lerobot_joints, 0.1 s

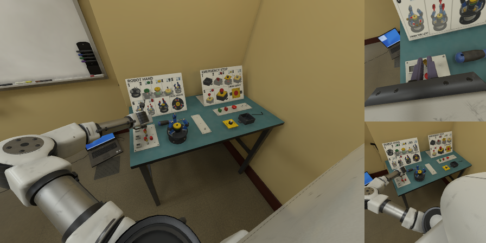R joints -41 105 111 102 -49 -46 98, 904 -71 926, 73 -8 -68, -10 -100 1, 11. Torso joints 651. Base. Head -26 41. Camera 246 -37 1451, 68 -33 -65, -44 -90 0
{"j1.pos": -40.8, "j2.pos": 104.9, "j3.pos": 110.8, "j4.pos": 102.3, "j5.pos": -49.0, "j6.pos": -46.0, "j7.pos": 98.3, "grip.pos": 10, "t1.pos": 650.7, "forward.pos": 0.0, "left.pos": 0.0, "turn_left.pos": 0.0, "pan.pos": -25.8, "tilt.pos": 40.8}

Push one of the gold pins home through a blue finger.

{"j1.pos": -43.7, "j2.pos": 105.2, "j3.pos": 106.8, "j4.pos": 103.2, "j5.pos": -55.7, "j6.pos": -43.5, "j7.pos": 97.7, "grip.pos": 0, "t1.pos": 650.7, "forward.pos": 0.0, "left.pos": 0.0, "turn_left.pos": 0.0, "pan.pos": -25.7, "tilt.pos": 40.8}
